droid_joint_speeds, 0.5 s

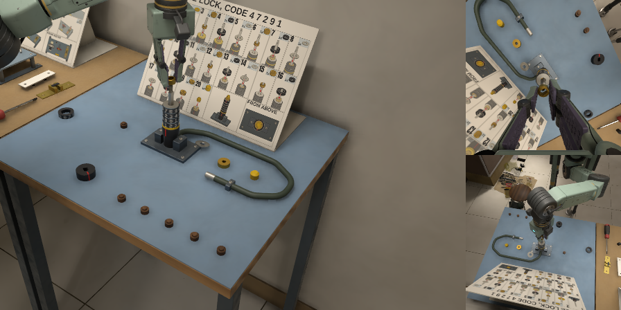R joints -26 115 79 64 71 110 82, 797 -95 192, 0 0 -100, -81 58 0, 20. Torso joints 577. Base. Camera 80 -643 679, 70 37 -61, 52 -85 8

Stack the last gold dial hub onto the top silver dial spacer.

[-0.08, -0.12, 0.04, 0.22, 0.04, -0.14, -0.09, 0.88, 0.000, 0.000, 0.000, 0.000]
